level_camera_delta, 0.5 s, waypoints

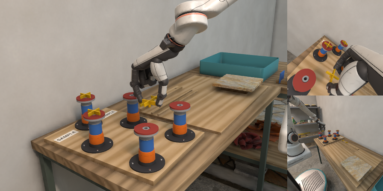R 5 328 877, -1 100 0, -81 -1 59, 32, tips 21 30 176, 21 102 178, 9 64 89, -14 60 80, -31 59 72. Base. Camera 1355, -1 34 94, 100 4 0

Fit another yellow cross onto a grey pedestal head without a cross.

R486523417499499499485t501511498i501489498m500500500r500500500l501500500
